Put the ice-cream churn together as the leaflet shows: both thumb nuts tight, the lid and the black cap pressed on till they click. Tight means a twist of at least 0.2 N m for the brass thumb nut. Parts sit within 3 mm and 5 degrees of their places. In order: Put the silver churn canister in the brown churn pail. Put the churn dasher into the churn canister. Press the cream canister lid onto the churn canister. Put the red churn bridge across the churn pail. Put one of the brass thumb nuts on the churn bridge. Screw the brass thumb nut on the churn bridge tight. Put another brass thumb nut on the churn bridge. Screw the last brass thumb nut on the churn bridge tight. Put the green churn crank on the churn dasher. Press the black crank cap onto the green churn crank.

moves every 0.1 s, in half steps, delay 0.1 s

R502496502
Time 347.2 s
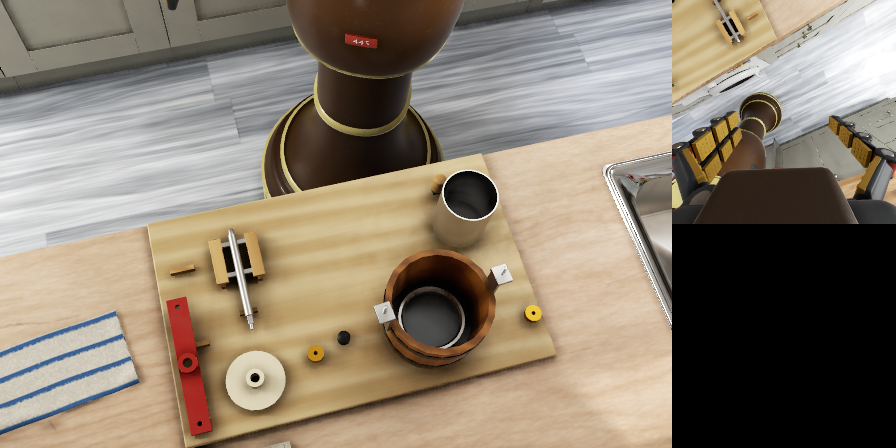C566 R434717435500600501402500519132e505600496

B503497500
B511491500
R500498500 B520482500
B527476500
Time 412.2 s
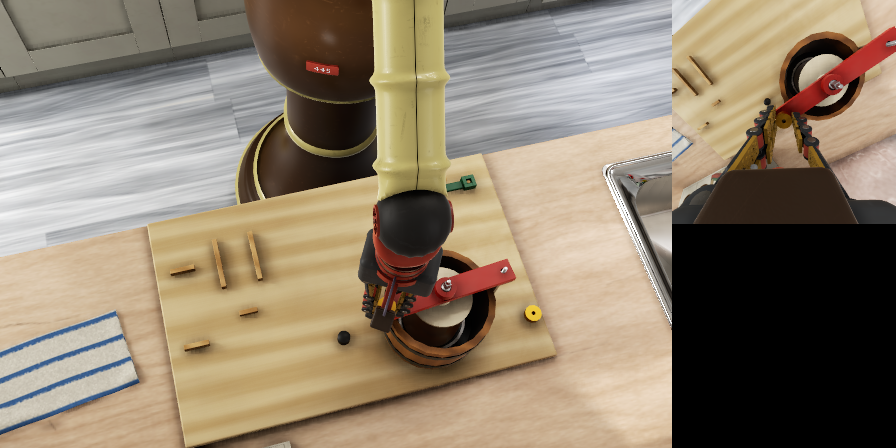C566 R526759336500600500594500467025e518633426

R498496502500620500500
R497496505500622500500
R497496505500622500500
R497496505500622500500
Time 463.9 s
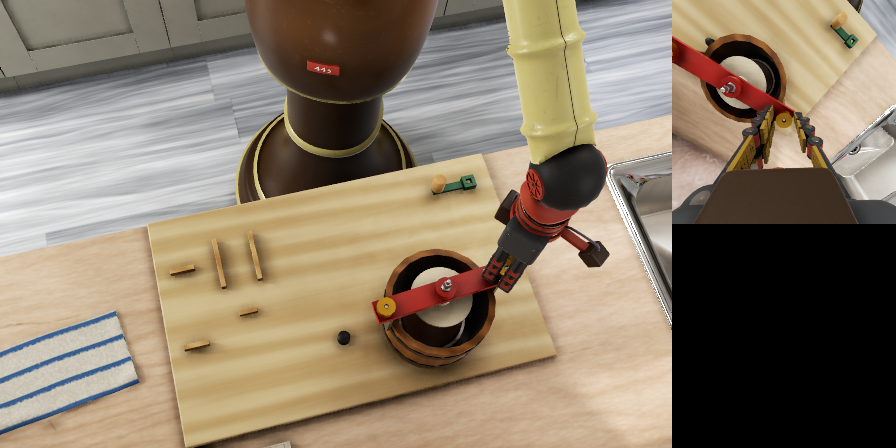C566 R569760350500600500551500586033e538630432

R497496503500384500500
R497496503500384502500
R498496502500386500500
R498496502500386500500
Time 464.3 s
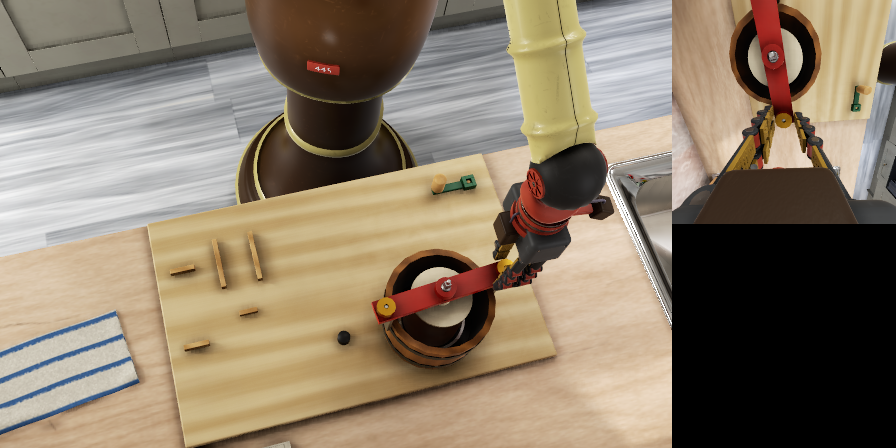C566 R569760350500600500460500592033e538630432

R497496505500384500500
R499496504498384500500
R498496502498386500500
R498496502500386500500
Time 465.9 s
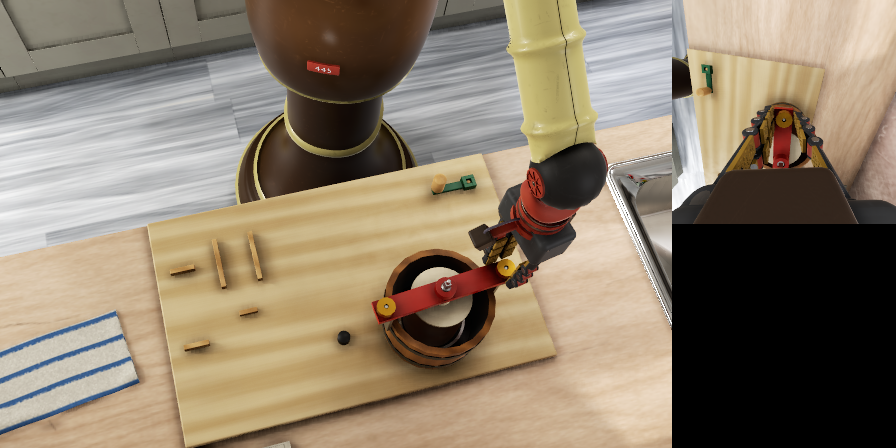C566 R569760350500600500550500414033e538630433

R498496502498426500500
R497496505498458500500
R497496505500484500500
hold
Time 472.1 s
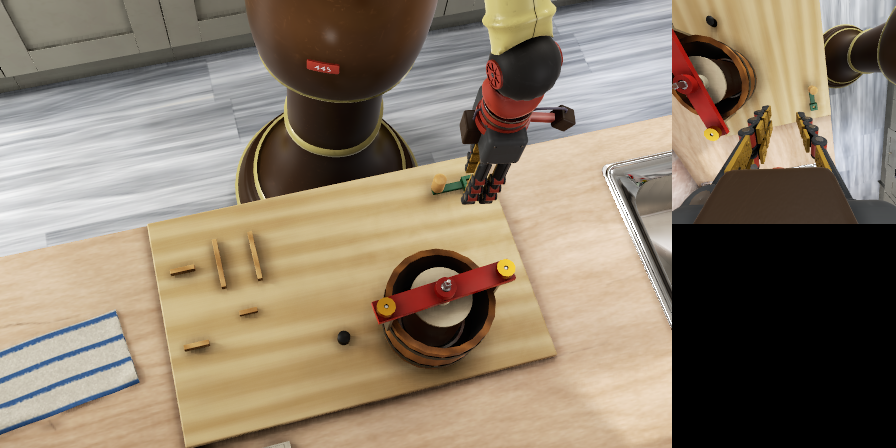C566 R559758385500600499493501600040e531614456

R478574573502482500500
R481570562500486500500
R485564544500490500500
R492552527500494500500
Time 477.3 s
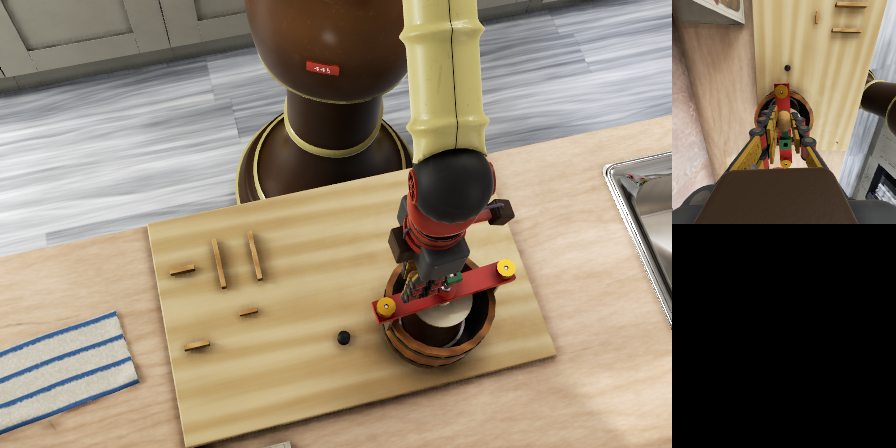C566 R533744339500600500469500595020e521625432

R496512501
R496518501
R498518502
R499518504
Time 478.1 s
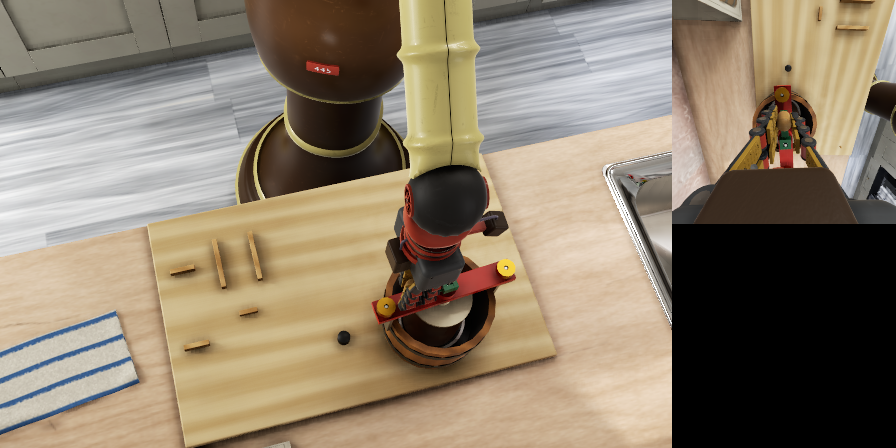C566 R533751339500600500469499595020e521628429

hold
R499496504
hold
hold
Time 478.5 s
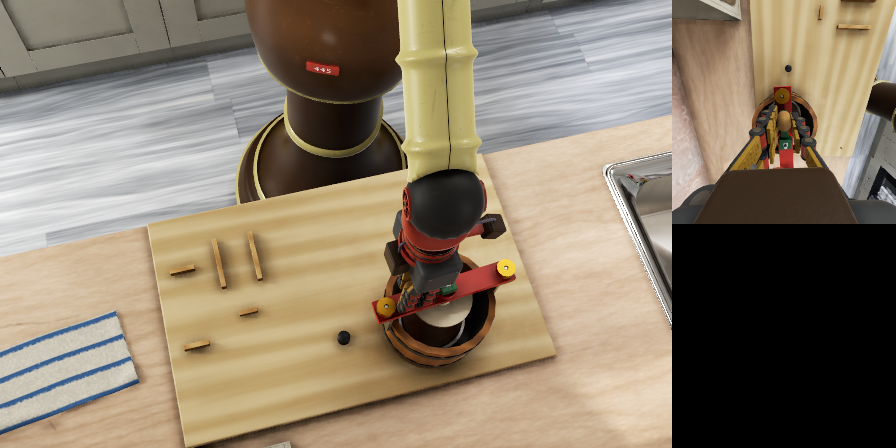C566 R533753339500600501469499595020e521628429

hold
R497496503500500500516
hold
hold
hold
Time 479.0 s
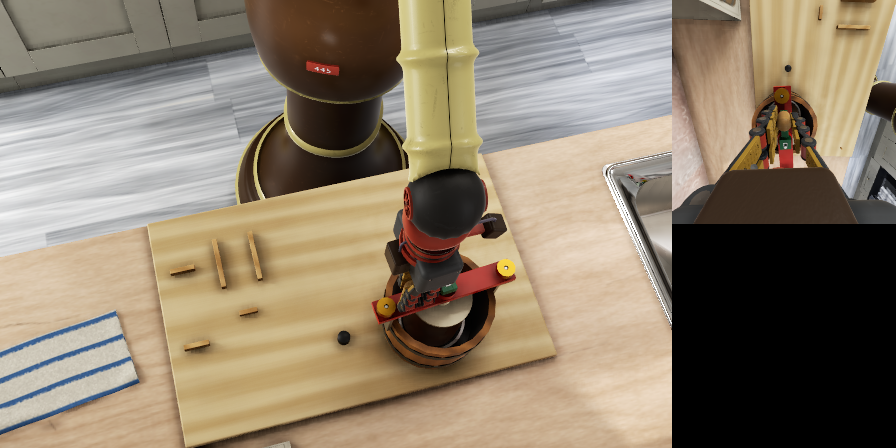C566 R533753339499600501469499595020e521628429

hold
hold
hold
hold
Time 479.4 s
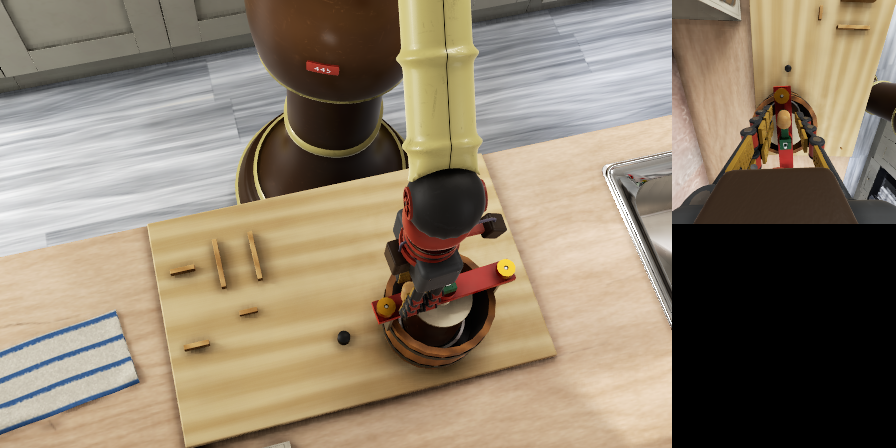C566 R533753339499600501469499595036e521628429

R498492502
R498482502
R498464502
R497444505
R489436507498480500500
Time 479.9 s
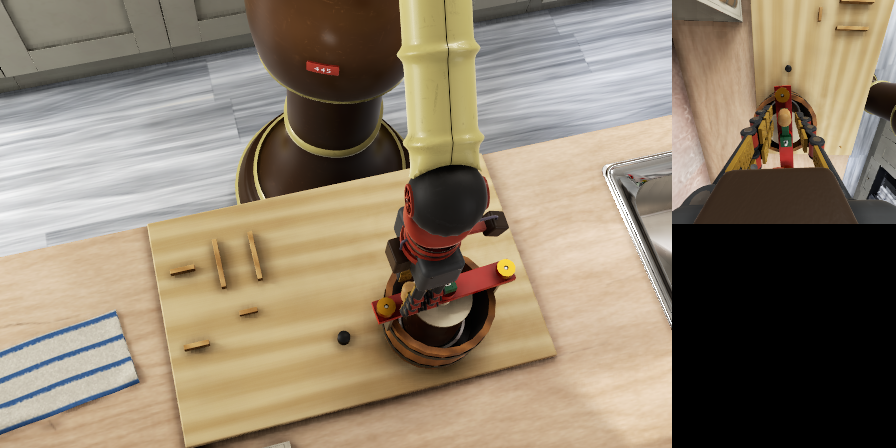C566 R533749339499600501469499595036e521627430

R477440509492446502500
R462458513490420502500
R448476516489412505500
R440494518489410505500
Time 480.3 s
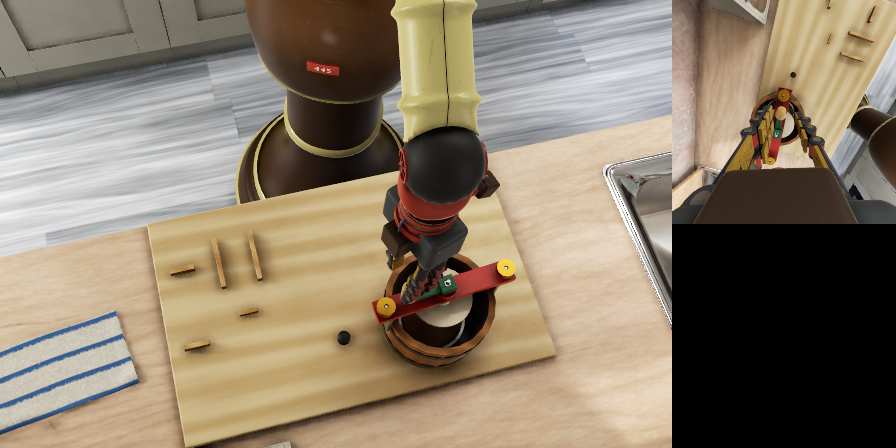C566 R529738340499600496439503579036e519620437

R440504518489408505500
R444514517489408507500
R450526515489408507500
R458536514489408505500
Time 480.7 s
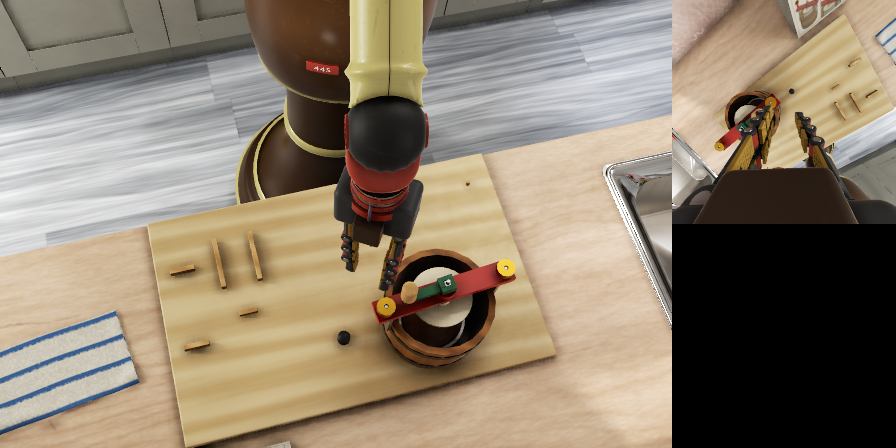C566 R517739343502599488403505524036e513617443

R462542513489408505500
R467552509489418505500
R474566504493438504500
R485582499497462503500
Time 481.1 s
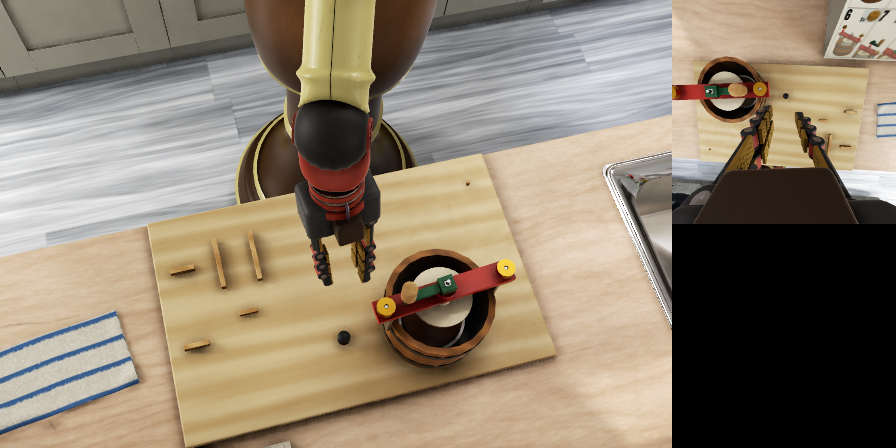C566 R509749345509598483408502461036e508619442

R500594490
R507598486498496500500
R511600485
R509590488
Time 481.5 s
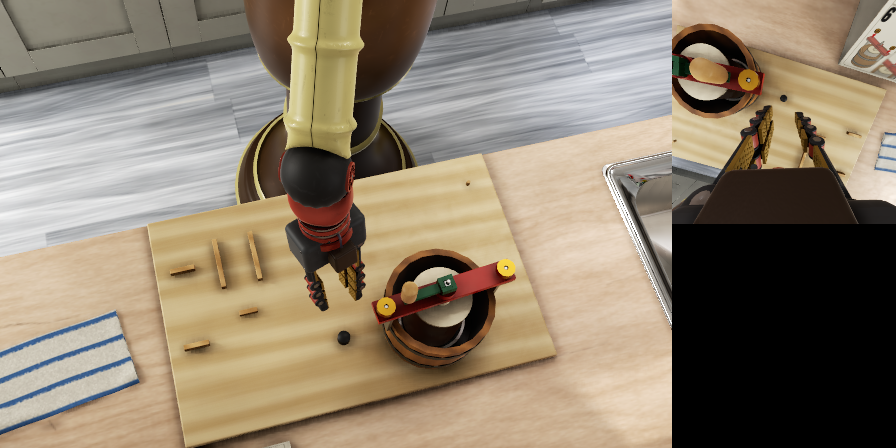C566 R508769342511598484416501445036e506629432

R508576490
R506554492
R503536497
R502516500
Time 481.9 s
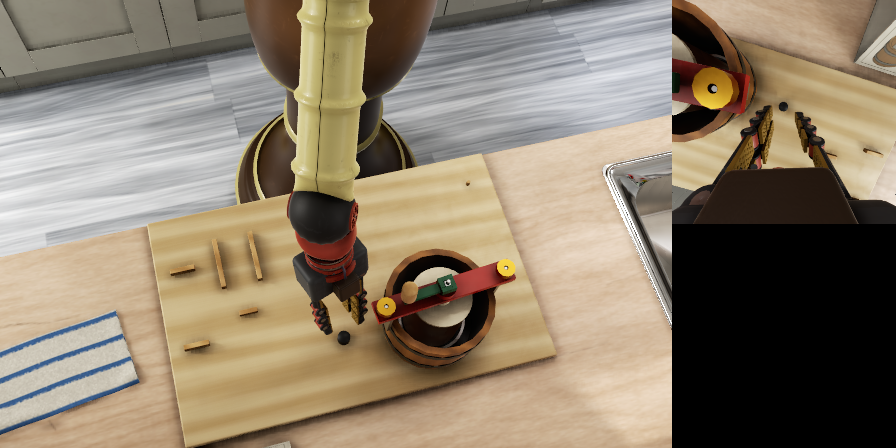C566 R510787339511598484416500445036e507641422

hold
hold
hold
hold
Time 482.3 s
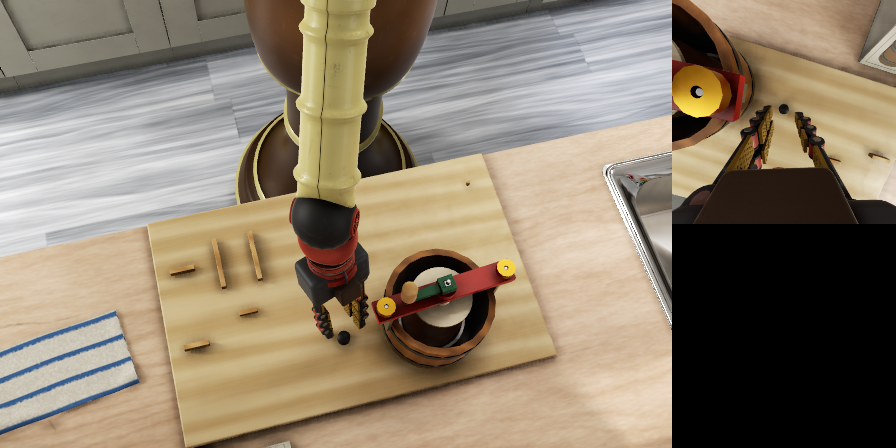C566 R511788339511598484416500446036e507642422

R500504500
R502514498
R503528495
R505538493
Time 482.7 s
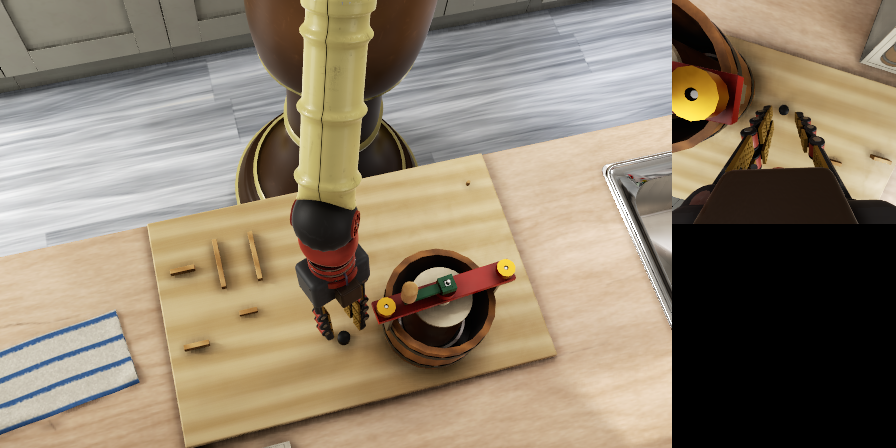C566 R511790339511598484416500446036e507643421

R503536497
R502526498498500500464
R500510500
R500502502
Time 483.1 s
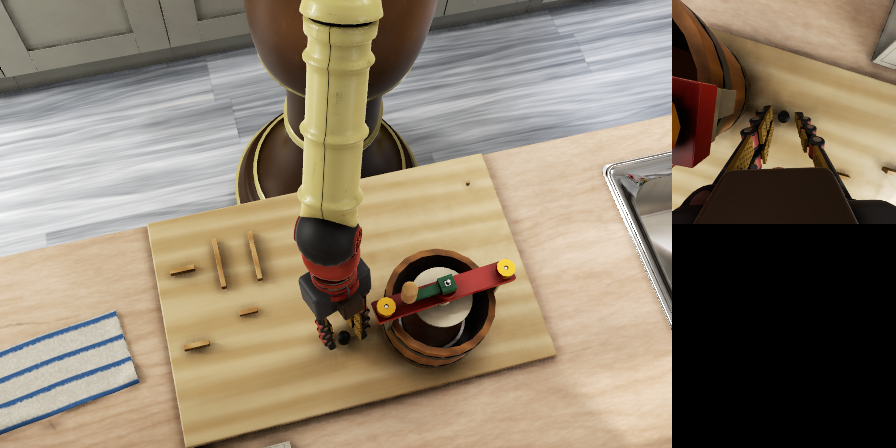C566 R512798337511598483416500446036e508649417

R499498504
hold
hold
hold
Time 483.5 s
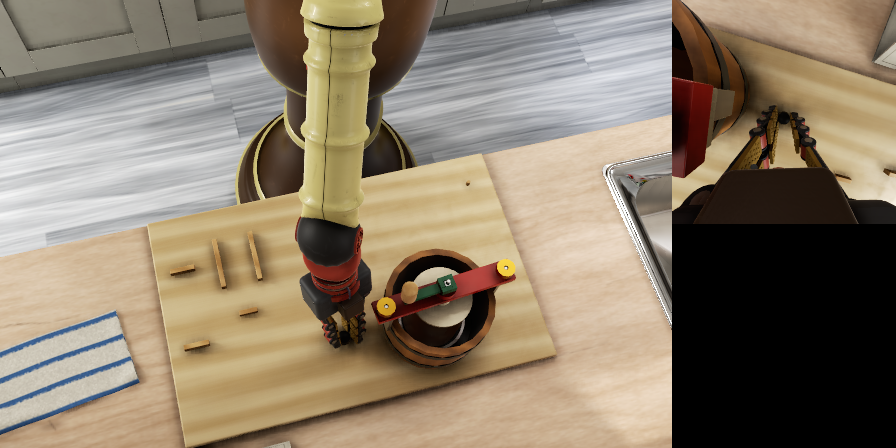C566 R512799337511598483416500446019e508649417

hold
hold
R499488504
R497476507
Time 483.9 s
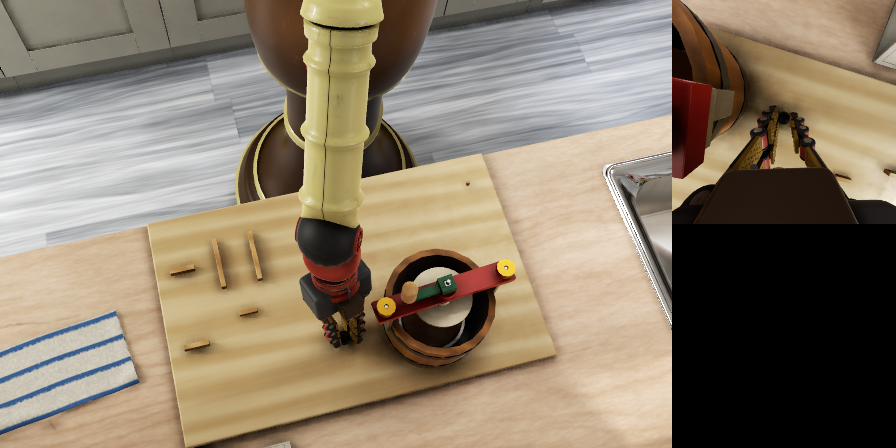C566 R512799337511598483416500446018e508649417

R494452510
R491432512
R488412517
R488400519
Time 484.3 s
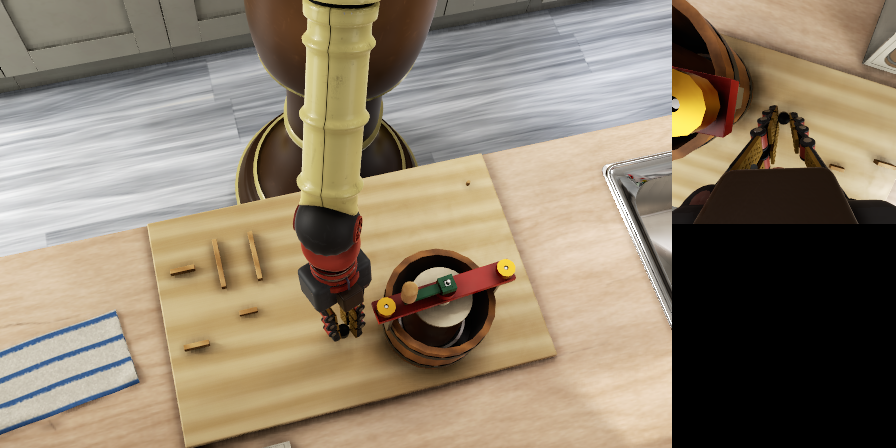C566 R511790338511598483416499446017e507643421

R488392521
R488390521502498500500
R498392517502488500500
R509396510502476500500
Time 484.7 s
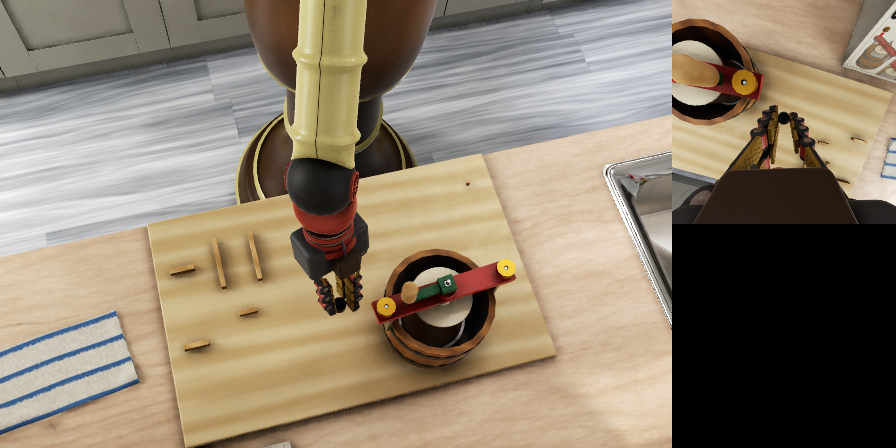C566 R509769343511598482416499445017e507629432

R526402504502456500500
R540408503502436500500
R551416501502428500500
R559426499502426500500
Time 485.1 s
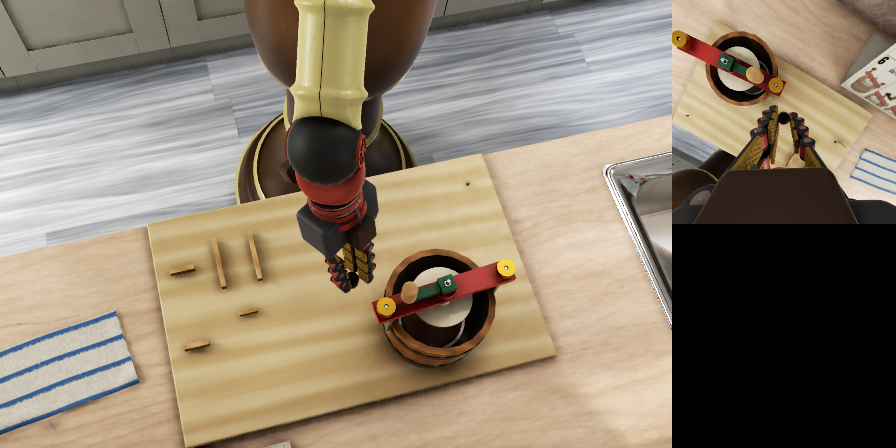C566 R514749344515598487436500423017e508621440

R573450498500426500500
R585474497500426498500
R592500498502426498500
R590516498502430498500
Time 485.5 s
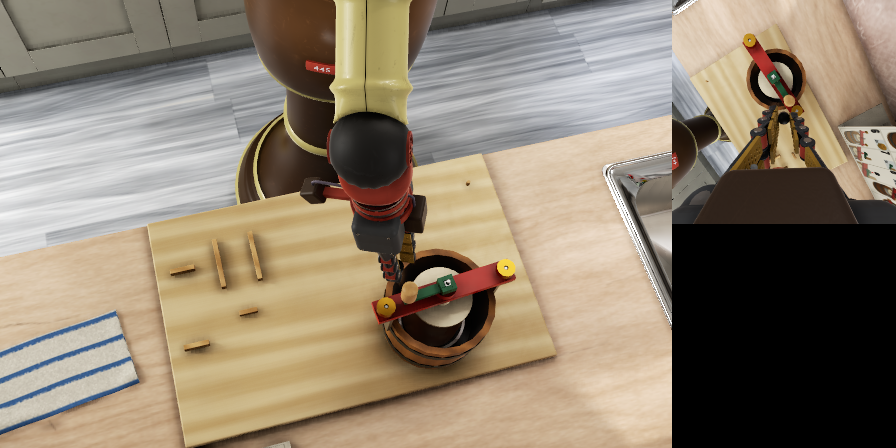C566 R529738343519598497484500401017e513620439

R574526500500440498500
R554528502498454498500
R528526504498476498500
R509518504498492498500
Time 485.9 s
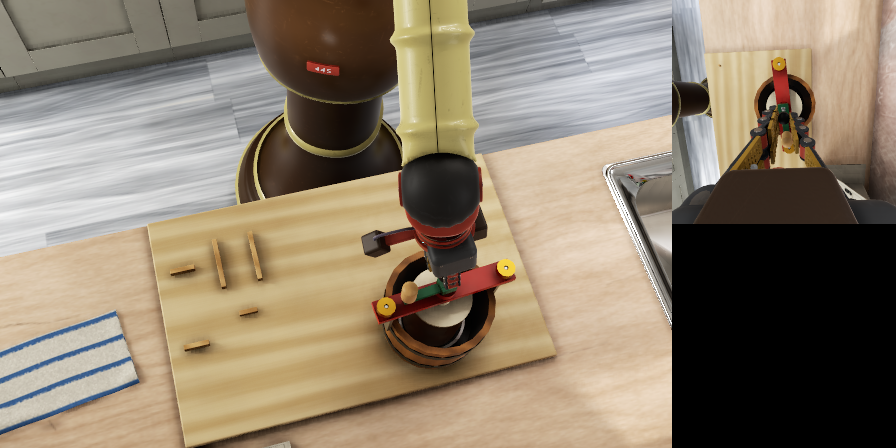C566 R545744342519598507528501404017e520626431

R499508504
hold
hold
R500498502
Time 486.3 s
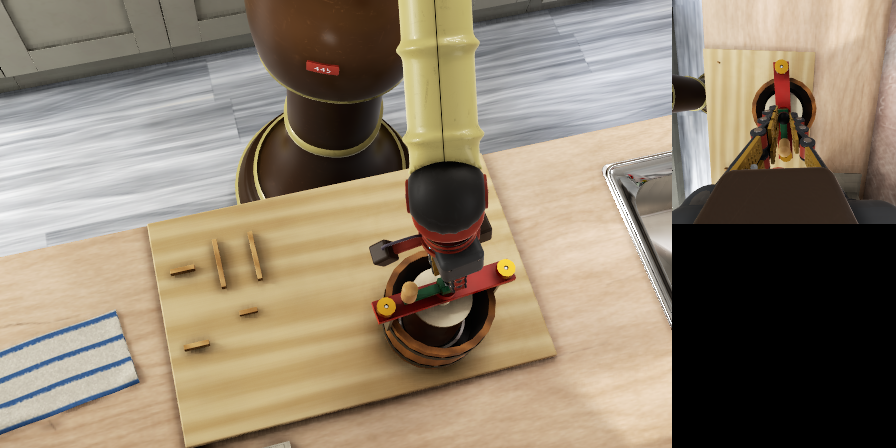C566 R546747343519598507531500405017e521628430

hold
hold
R497500505
R495506505
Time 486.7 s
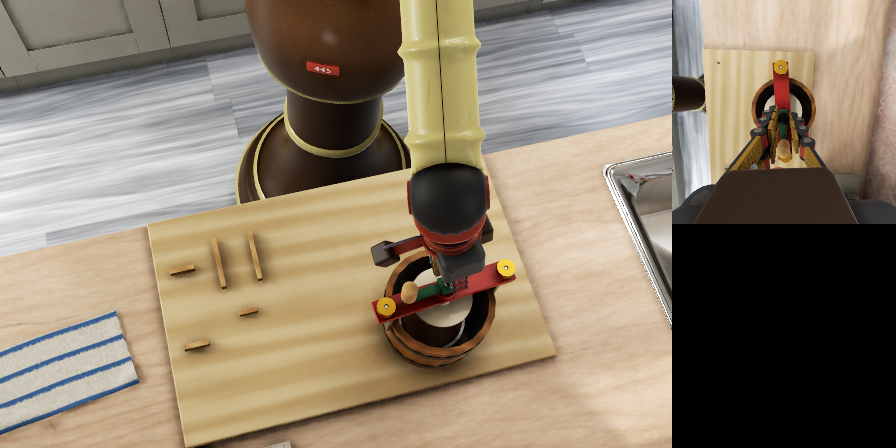C566 R547747342519598507531500405017e521628430

R497510505
R497510505
R499512504
R499512504
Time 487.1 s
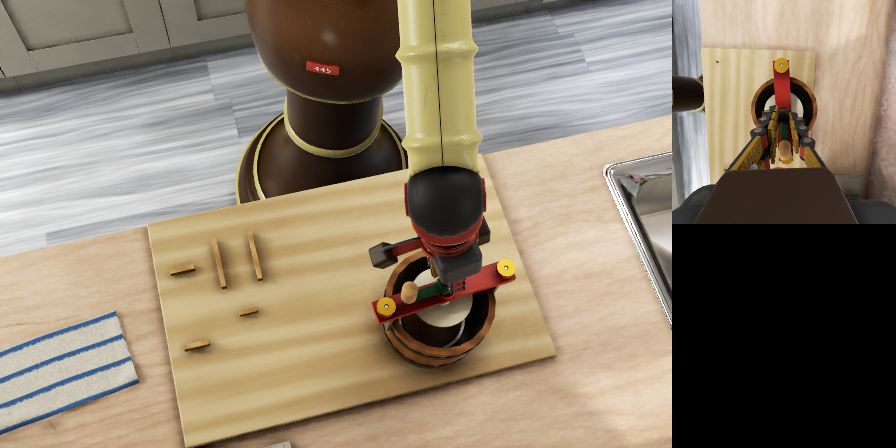C566 R546750343519598507531500405017e521629430

R499512504
R498510502
R497514505
R497518505
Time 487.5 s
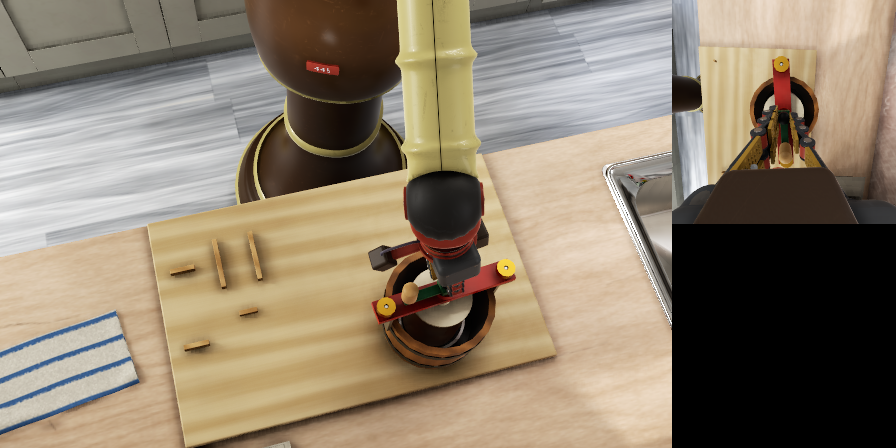C566 R546752343519598507531500405017e521630429

hold
hold
R499508504
R499498506500500500518
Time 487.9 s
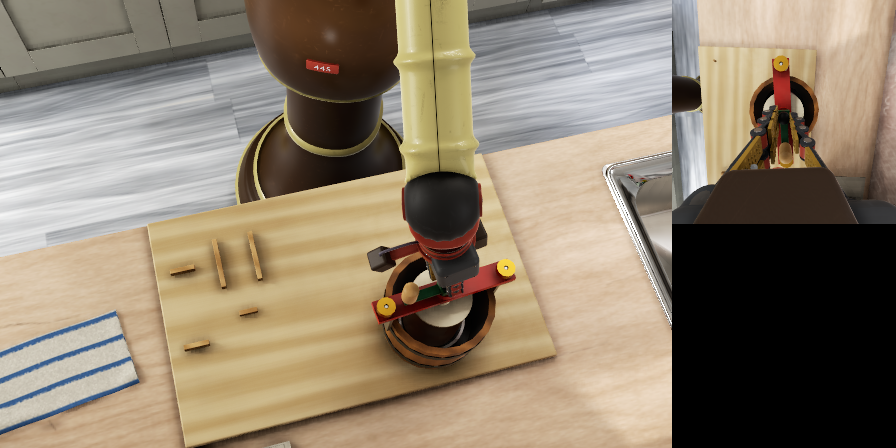C566 R546752343520598507531500405017e521630428

hold
R497496507500500500500
hold
hold
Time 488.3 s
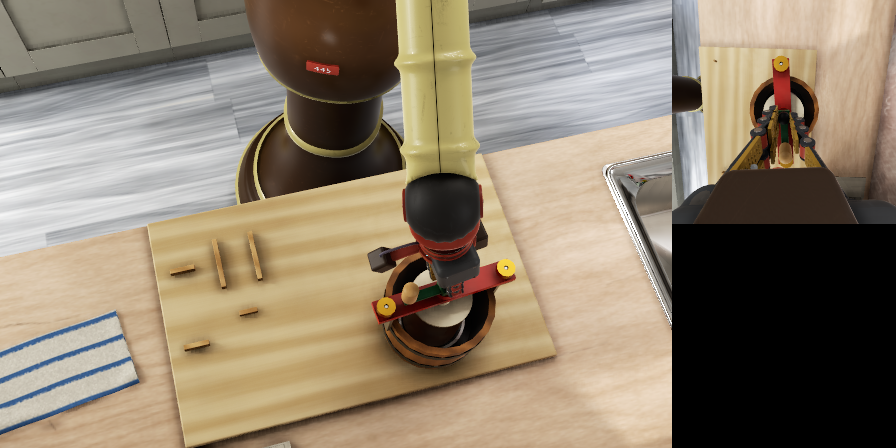C566 R546752343520598507531501405017e521630429

R498496502
hold
R498496502
R499494504
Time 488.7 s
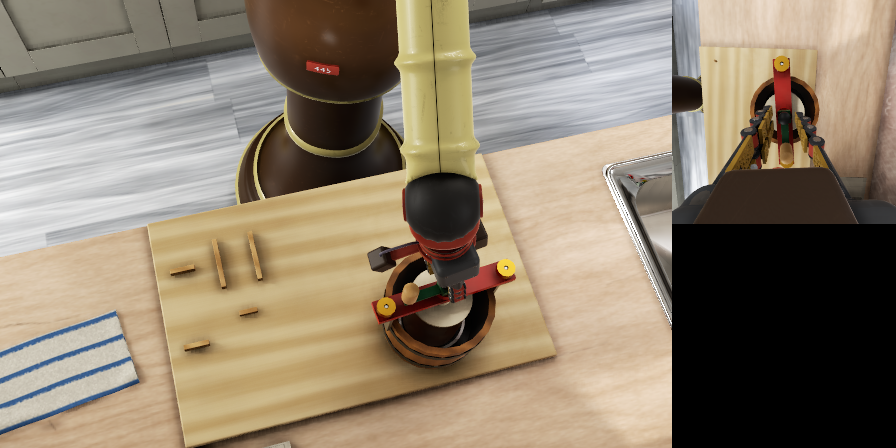C566 R546752343520598507531501405035e521630429

R499488504
R498478502
R498462502
R497446507
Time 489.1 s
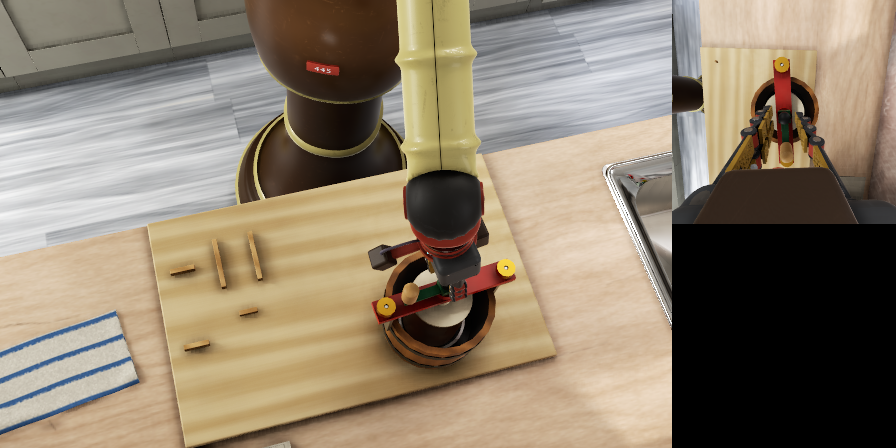C566 R546750343520598507531501405035e521629429

R494430520
R491420533
R489422550
R488434562
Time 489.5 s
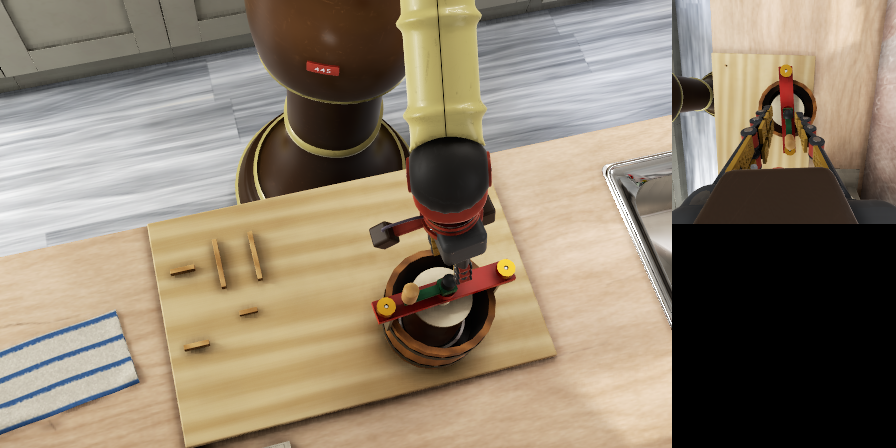C566 R546737346520598507531500405035e520622436

R488450562
R489460550
R491474535
R494484520
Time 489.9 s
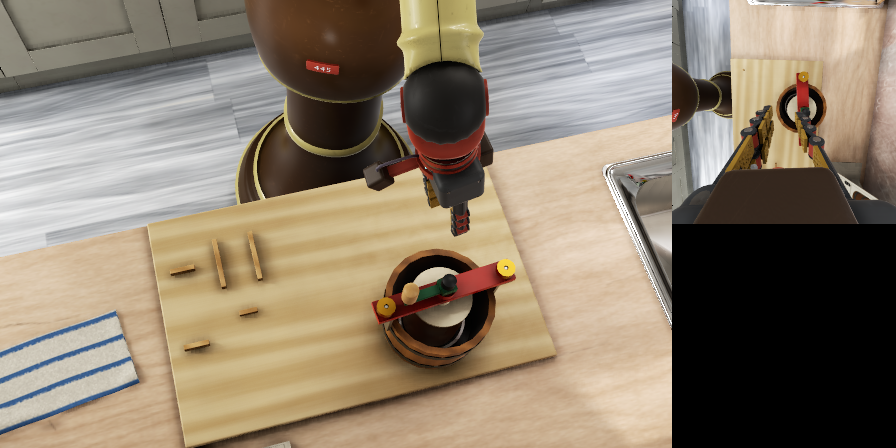C566 R543726358520598506531500405035e518613449

R496492511
hold
hold
hold
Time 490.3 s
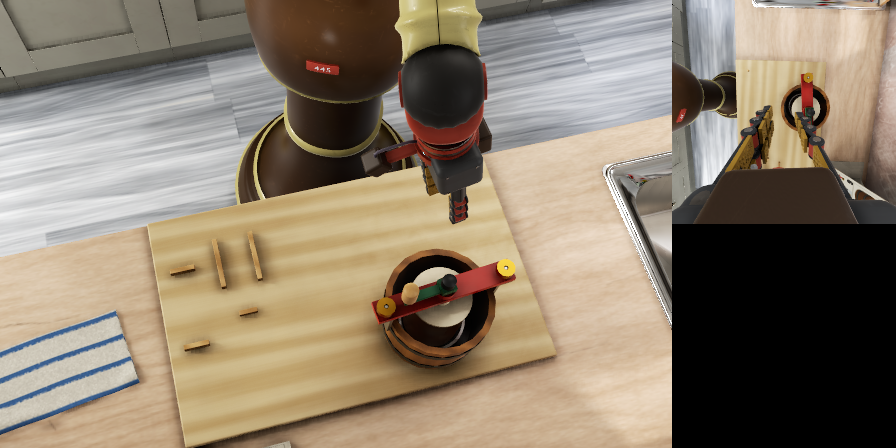C566 R543725360520598507531501405035e518612451

hold
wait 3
R497496505
hold
hold
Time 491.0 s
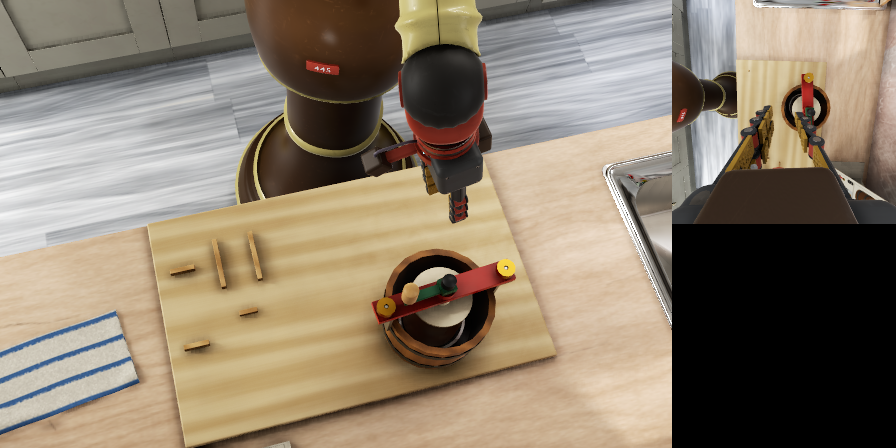C566 R543725360520598507531501405035e518612451

hold
hold
hold
hold
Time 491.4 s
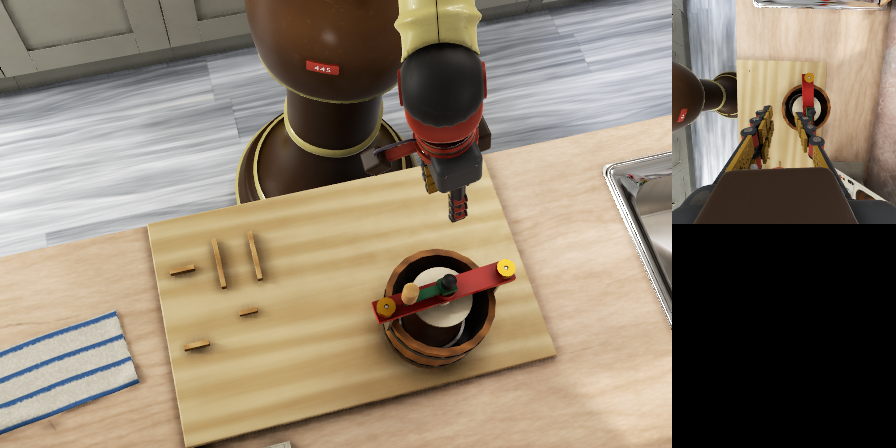C566 R543724360520598507531501405035e518612451

hold
hold
hold
hold
